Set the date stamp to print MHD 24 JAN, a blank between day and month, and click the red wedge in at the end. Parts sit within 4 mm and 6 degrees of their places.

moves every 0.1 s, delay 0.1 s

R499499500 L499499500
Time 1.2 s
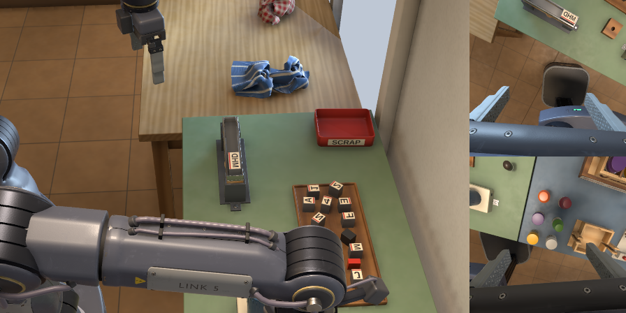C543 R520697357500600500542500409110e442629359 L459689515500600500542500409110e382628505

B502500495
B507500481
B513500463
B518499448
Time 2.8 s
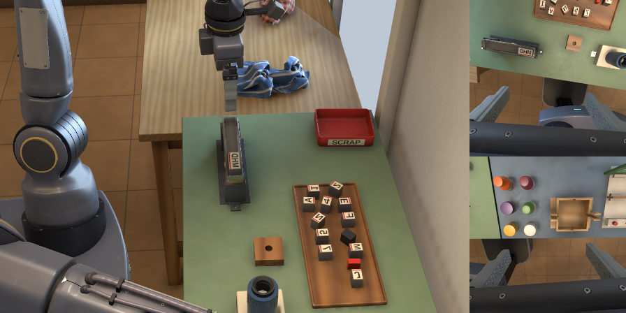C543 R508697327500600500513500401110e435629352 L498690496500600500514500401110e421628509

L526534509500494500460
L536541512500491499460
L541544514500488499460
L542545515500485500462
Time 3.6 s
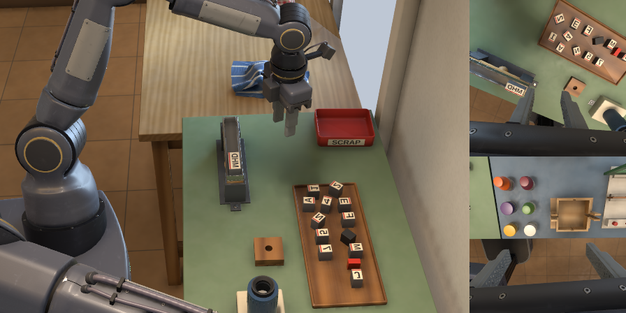C543 R508697327500600500513500401110e435629352 L530725506499600500548500412038e457638506

L542548514500482499500
L541548513500483499500
L539550513500484499500
L537552513500485499500
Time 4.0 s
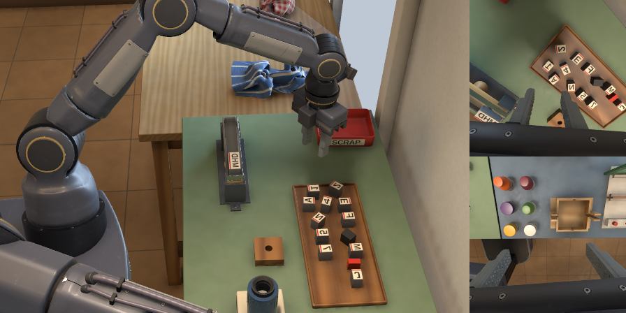C543 R508697327500600500513500401110e435629352 L548745511499600500568500427038e477654505

L530548511500488499500
L524543508500491499500
L516533505501495499500
L509523503501497499500
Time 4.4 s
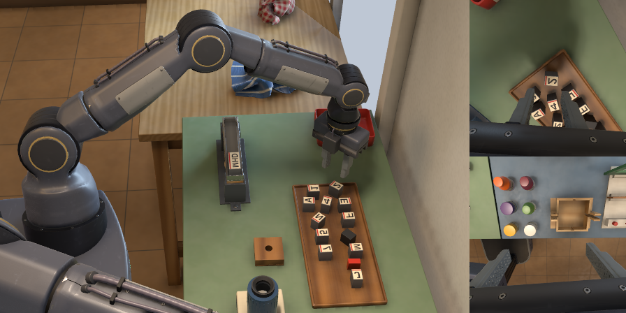C543 R508697327500600500513500401110e435629352 L558764514499600500577500437038e488671504

L504511502
hold
hold
hold
hold
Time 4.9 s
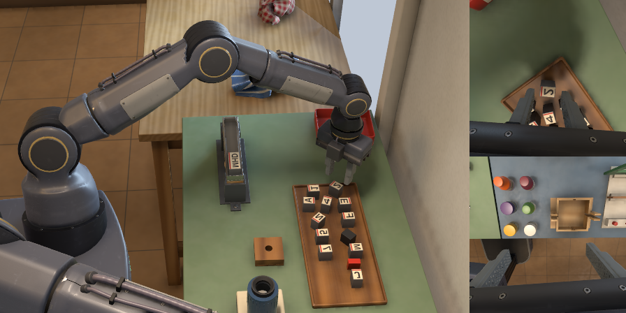C543 R508697327500600500513500401110e435629352 L559767514500600500578500438038e489674504

hold
L498498500
hold
hold
hold
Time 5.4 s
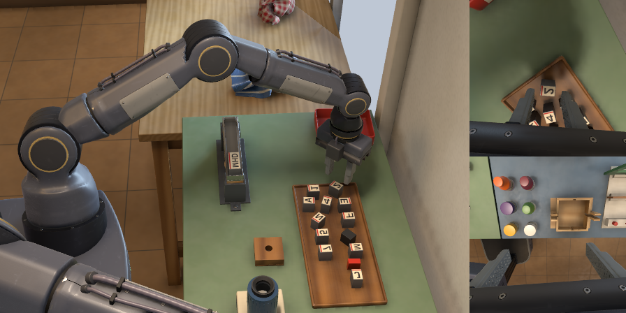C543 R508697327500600500513500401110e435629352 L559766514500600500578500438038e489673504

L499508499
L499517499
L499520499
L499514501
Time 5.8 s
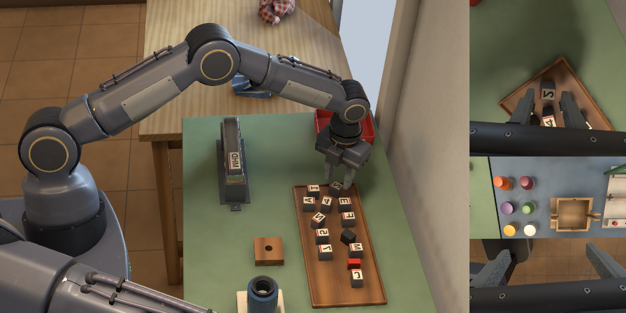C543 R508697327500600500513500401110e435629352 L559772514500600500578500438038e490676504

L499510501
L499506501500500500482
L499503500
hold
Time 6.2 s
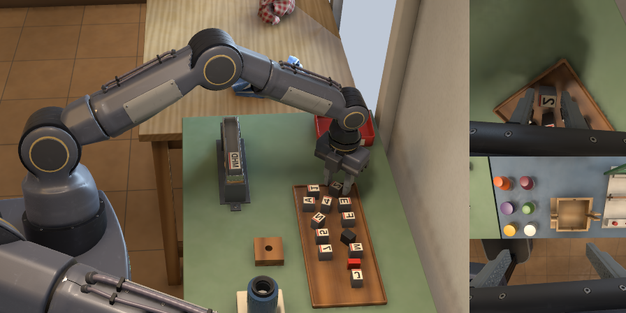C543 R508697327500600500513500401110e435629352 L559775514500600500578500437036e491678504

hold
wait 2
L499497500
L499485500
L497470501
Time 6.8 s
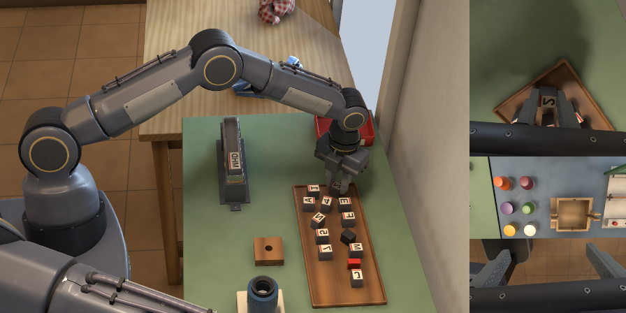C543 R508697327500600500513500401110e435629352 L559775514500600500578500438025e491677504

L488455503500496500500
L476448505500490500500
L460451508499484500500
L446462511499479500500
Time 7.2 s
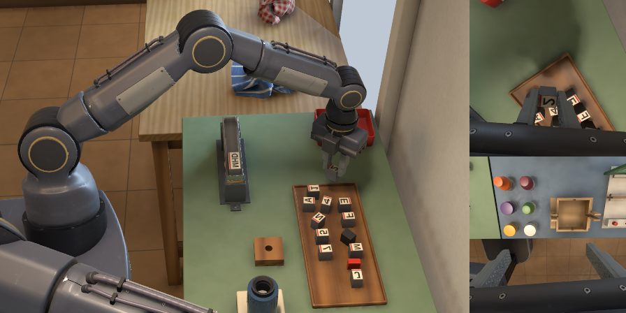C543 R508697327500600500513500401110e435629352 L553756516500600500583500445026e481660505

L438474514500476501500
L435482515500474501500
L434490515500474501500
L434496515500476500500
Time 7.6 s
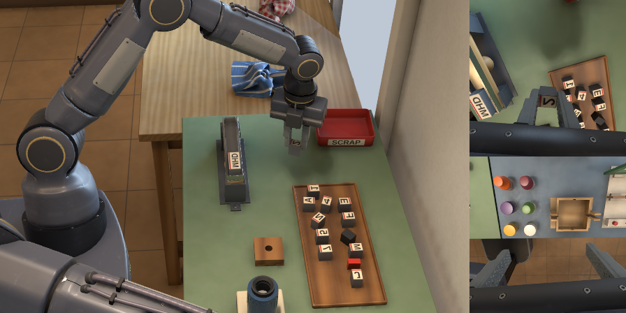C543 R508697327500600500513500401110e435629352 L528746522500600500597500477025e462642507

L438501514500480500500
L447504511500485500500
L461508508500491501500
L476508505500495501500
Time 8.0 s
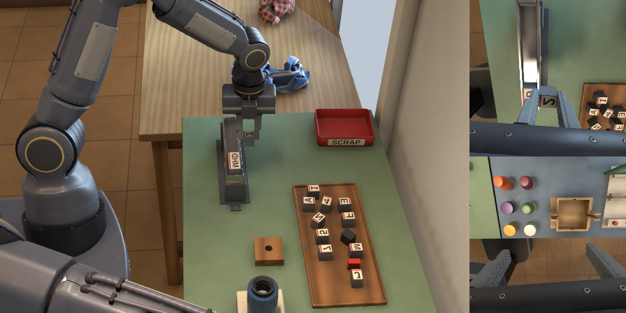C543 R508697327500600500513500401110e435629352 L504747527501600500600499503025e449635509

L489505503
hold
hold
hold
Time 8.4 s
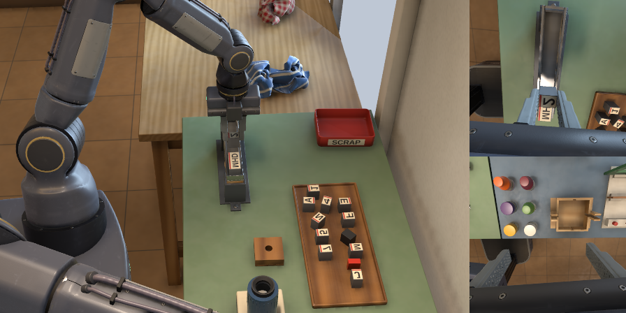C543 R508697327500600500513500401110e435629352 L500749528500600500600500506025e448635509

L499507500
L498514500
L498517500
L499515500
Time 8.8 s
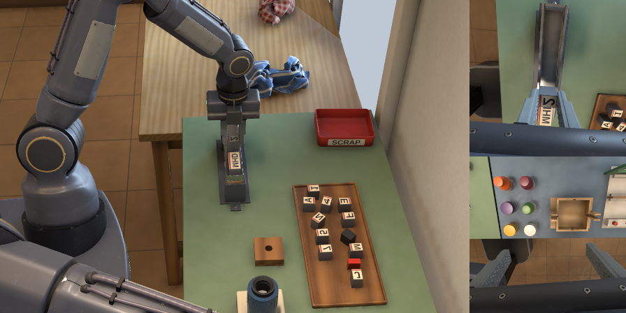C543 R508697327500600500513500401110e435629352 L500754528500600500600500506025e451637510

L499512500
L499510499
L499508498
L499505497
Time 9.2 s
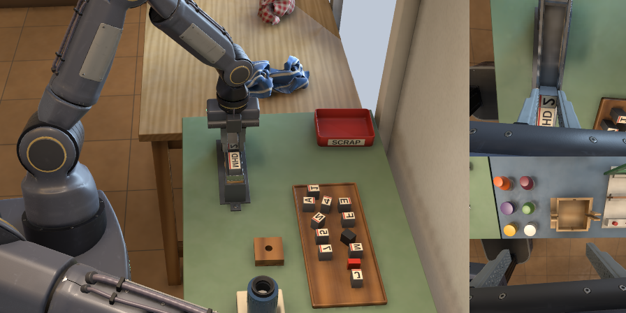C543 R508697327500600500513500401110e435629352 L500758528500600500600500505025e454638510

L499502498
hold
hold
L499501500500500500513
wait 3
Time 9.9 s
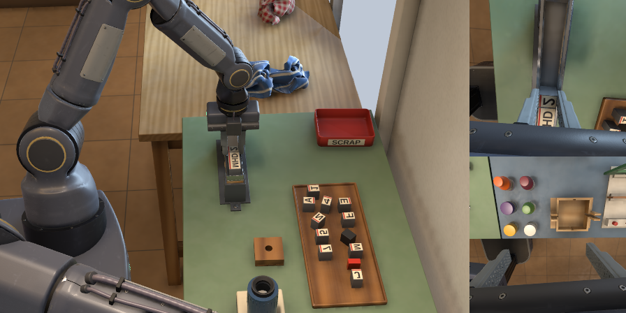C543 R508697327500600500513500401110e435629352 L500759528500600500600500506025e455639510

hold
hold
L500492500500501500500
L500481500500502500500
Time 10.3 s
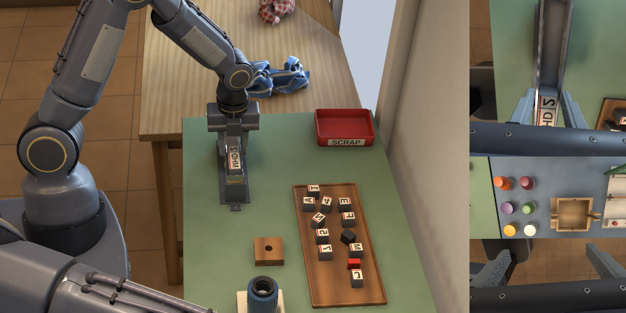C543 R508697327500600500513500401110e435629352 L500758527500600500600500505038e454638510

L512476494500511499500
L531483485500526500500
L544492479500538500500
L546499479500544500500
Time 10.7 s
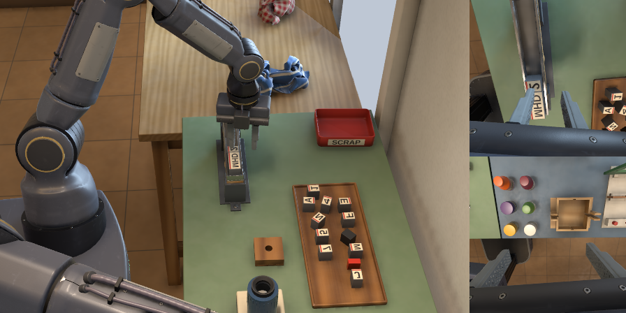C543 R508697327500600500513500401110e435629352 L511752522500600500596500474038e456639509

L541503481500546500500
L538505482500547500500e524520507
L536507483500547499500
L536508484500547499500
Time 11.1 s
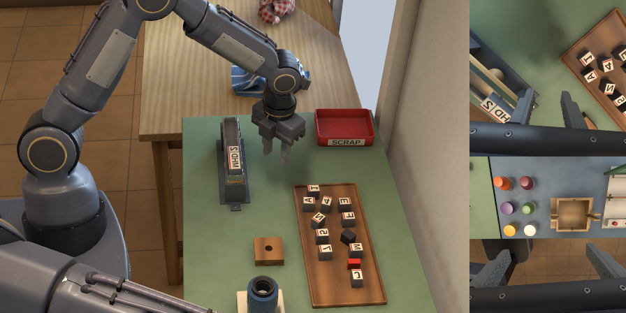C543 R508697327500600500513500401110e435629352 L528754514500600500559500419038e466646510

L536510483500546500500
L537512482500546500500
L538516482499544500500
L536519484500537499500
